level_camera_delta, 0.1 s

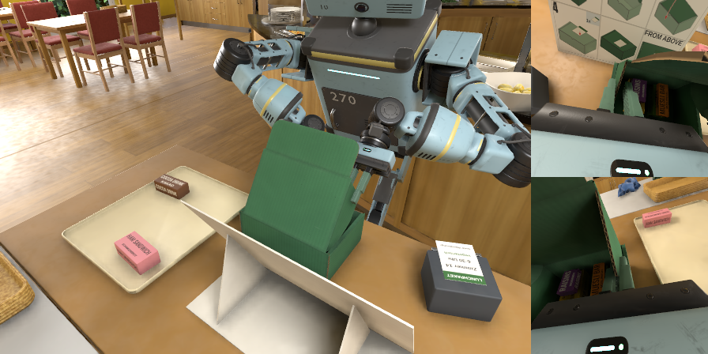R -8 507 764, -59 33 -74, -78 2 63, 2. L 173 463 624, -46 64 -61, -80 0 60, 15. Base. Camera 1419, -2 54 84, 100 3 0

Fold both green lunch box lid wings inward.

R502503499502499498498 L508488511500500500500 B500500500
